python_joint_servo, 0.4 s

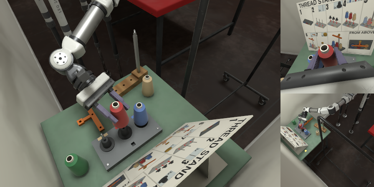R joints 7 97 114 75 -41 -76 74, 889 -375 953, 86 12 -49, 14 -99 0, 45. Torso joints 674. Base. Camera 1135 -504 1379, -46 41 -79, 72 69 -7
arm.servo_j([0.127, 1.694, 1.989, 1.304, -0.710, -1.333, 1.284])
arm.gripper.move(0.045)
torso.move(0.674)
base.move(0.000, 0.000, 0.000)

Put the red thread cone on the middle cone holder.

arm.servo_j([0.161, 1.606, 2.048, 1.241, -0.650, -1.293, 1.222])
arm.gripper.move(0.039)
torso.move(0.670)
